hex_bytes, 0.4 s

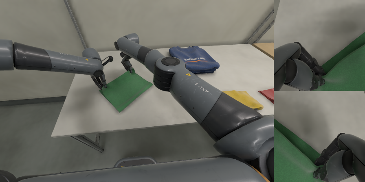R -51 500 572, 30 91 -28, -65 41 63, 0, tips 14 40 124, 24 49 125, 6 52 126, -13 48 121. L -205 500 434, 29 91 -30, 63 -42 -66, 0, tips 15 -44 123, 24 -51 125, 6 -52 125, -13 -47 121. Base. Head -5 52. Camera 1364, 0 79 61, 100 0 0

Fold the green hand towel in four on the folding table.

7F583E7F778281A7F4FFF80080080080080080080080080080080080080D7E47FD89580380EFF1800800800800800800800800800800800800800800800800800
